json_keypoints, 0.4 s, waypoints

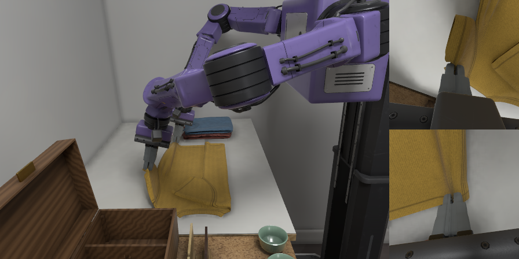R 503 -203 843, 26 0 -96, 96 -1 26, 2. L 547 114 901, 26 0 -96, -96 1 -26, 3. Base. Camera 364 848 1289, 6 -93 -36, -100 -4 -5
{"right": {"points": [471.2, -202.9, 959.2, 492.1, -203.4, 840.5, 513.7, -203.6, 846.5]}, "left": {"points": [515.2, 114.1, 1016.7, 535.7, 114.3, 897.9, 558.0, 114.1, 904.0]}, "base": [0.0, 0.0, 0.000]}

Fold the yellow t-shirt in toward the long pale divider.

{"right": {"points": [444.5, -200.9, 960.2, 478.4, -202.1, 844.5, 499.9, -202.2, 853.1]}, "left": {"points": [451.7, 114.6, 1025.0, 484.9, 114.7, 909.1, 506.7, 114.5, 917.7]}}
